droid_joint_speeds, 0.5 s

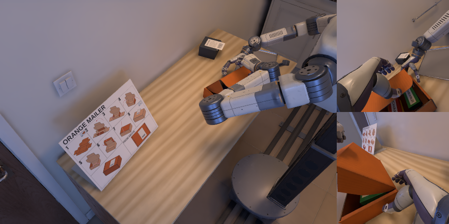R joints 37 48 -70 85 124 -35 -28, 462 -108 59, -39 62 -68, 83 56 4, 81, tips 15 -1 125, 21 94 126, 4 95 126, -12 96 122, -27 96 107. L joints 54 30 -98 137 -9 -81 86, 378 -41 213, 31 -28 -91, -83 38 -41, 58, tips 15 -10 125, 21 -84 125, 4 -84 125, -13 -84 121, -28 -86 109. Torso joints 846. Base. Camera 52 971 1103, 40 -48 -78, -77 -64 0

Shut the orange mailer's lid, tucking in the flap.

[0.00, 0.00, 0.00, 0.01, 0.00, 0.00, 0.00, 0.16, 0.000, 0.000, 0.000, 0.000, 0.000, 0.000, 0.000, 0.000, 0.000, 0.000, 0.000, 0.000, 0.000, 0.000, 0.000, -0.03, 0.01, -0.01, -0.02, 0.01, 0.03, 0.00, 0.34, 0.000, 0.006, -0.002, 0.000, -0.002, 0.001, 0.000, -0.002, 0.001, 0.000, -0.004, 0.000, 0.000, -0.004, 0.000, 0.000, 0.000, 0.000, 0.000]
